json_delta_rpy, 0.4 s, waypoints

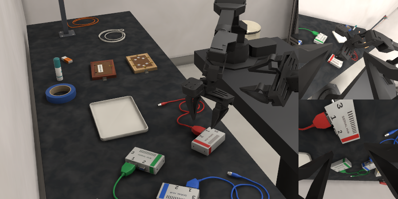R 401 2 101, 23 12 -97, -48 88 -1, 66. L 332 119 285, 56 -75 -34, -67 -66 35, 66. Camera 811 897 773, -23 -82 -52, -96 29 -4

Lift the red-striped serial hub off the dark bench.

{"right": {"position": {"x": -7.6, "y": 18.8, "z": -31.3}, "rotation": {"roll": -1.4, "pitch": -2.6, "yaw": 4.2}}, "left": {"position": {"x": -0.1, "y": -0.1, "z": 0.1}}}
